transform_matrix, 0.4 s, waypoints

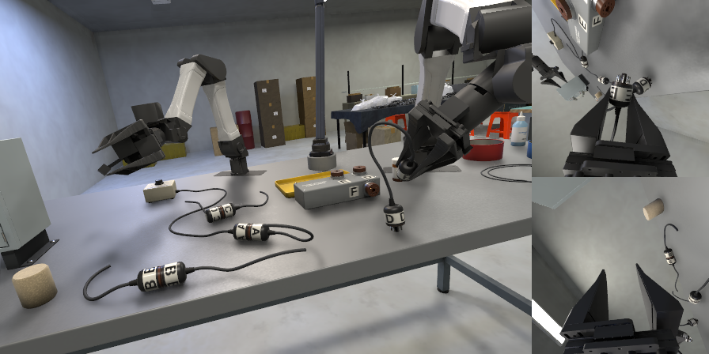R 556 -351 167, 93 36 -5, -15 26 -95, 50. L 428 240 103, 14 -75 -65, 51 61 -61, 31. Camera 977 197 250, -89 -38 -26, -36 92 -12
right matrix: 0.333 -0.153 0.930 0.556 -0.895 0.258 0.363 -0.351 -0.296 -0.954 -0.051 0.167; gripper: 0.050
left matrix: -0.851 0.506 0.139 0.428 0.243 0.614 -0.751 0.240 -0.465 -0.605 -0.646 0.103; gripper: 0.031

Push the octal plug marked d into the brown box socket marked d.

right matrix: 0.336 -0.154 0.929 0.556 -0.894 0.258 0.366 -0.351 -0.296 -0.954 -0.051 0.167
left matrix: -0.568 0.816 0.110 0.387 0.434 0.411 -0.802 0.194 -0.699 -0.407 -0.588 0.110; gripper: 0.021
